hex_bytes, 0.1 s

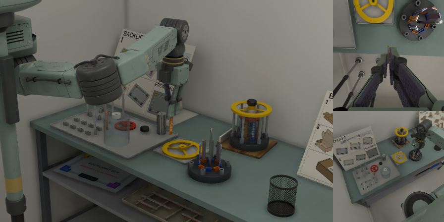R 27 623 1561, -1 100 1, 77 1 -64, 3. Camera 827, 1 37 93, 100 -2 0

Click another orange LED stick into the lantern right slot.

8849358157F880E8CDFFF
